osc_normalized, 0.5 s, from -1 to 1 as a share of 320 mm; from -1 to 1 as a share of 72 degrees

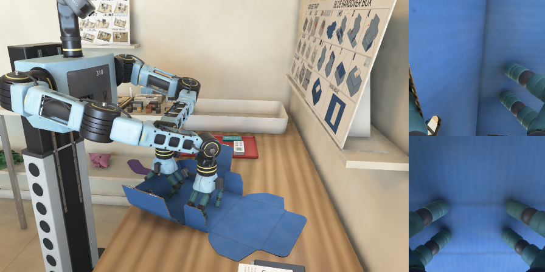R 561 -32 6, 0 0 -100, 11 99 0, 56, tips 19 -36 118, 19 36 119, -19 36 119, -19 -37 119. L 384 6 11, -4 -2 -100, 100 -6 -3, 59, tips 19 36 123, 19 -39 129, -19 -47 130, -19 35 123. Base. Camera 932 -855 592, -39 85 -35, 91 42 1

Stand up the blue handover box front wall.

[0.002, -0.002, -0.002, 0.002, -0.001, 0.000, -0.03, 0.000, 0.000, 0.000, 0.000, 0.000, 0.000, 0.000, 0.000, 0.000, 0.000, 0.000, 0.000, 0.053, -0.007, 0.021, 0.014, -0.018, -0.022, -0.15, 0.000, 0.004, 0.005, 0.000, -0.001, -0.006, 0.000, 0.007, -0.010, 0.000, 0.000, 0.000, 0.000, 0.000, 0.000]
